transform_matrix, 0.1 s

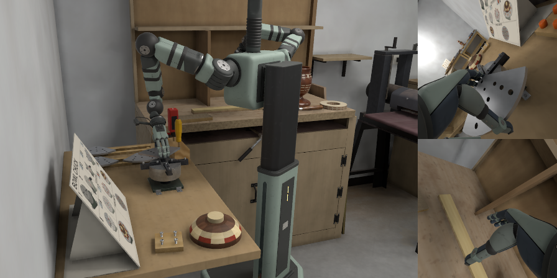R 416 -344 326, 0 -1 -100, 99 -17 1, 81, tips 13 -10 103, 18 89 104, 3 90 105, -11 90 102. L 191 429 104, -11 5 -99, 86 -50 -12, 81, tips 14 20 98, 19 -98 99, 3 -98 101, -11 -93 101. Base. Camera -915 1402 654, 62 -72 -32, -75 -66 1
right matrix: 0.167 0.986 0.004 0.416 0.986 -0.167 -0.015 -0.344 -0.014 0.006 -1.000 0.326; gripper: 0.081; thumb: 0.013 -0.010 0.103; index: 0.018 0.089 0.104; middle: 0.003 0.090 0.105; ring: -0.011 0.090 0.102
left matrix: 0.507 0.855 -0.107 0.191 0.862 -0.505 0.048 0.429 -0.013 -0.117 -0.993 0.104; gripper: 0.081; thumb: 0.014 0.020 0.098; index: 0.019 -0.098 0.099; middle: 0.003 -0.098 0.101; ring: -0.011 -0.093 0.101
base: 0.000 0.000 0.000

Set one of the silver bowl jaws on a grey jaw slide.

right matrix: 0.167 0.986 0.005 0.416 0.986 -0.167 -0.015 -0.343 -0.014 0.008 -1.000 0.326
left matrix: 0.507 0.856 -0.105 0.191 0.862 -0.505 0.047 0.430 -0.013 -0.114 -0.993 0.104; thumb: 0.011 0.013 0.100; index: 0.018 -0.078 0.105; middle: 0.003 -0.089 0.103; ring: -0.009 -0.086 0.102
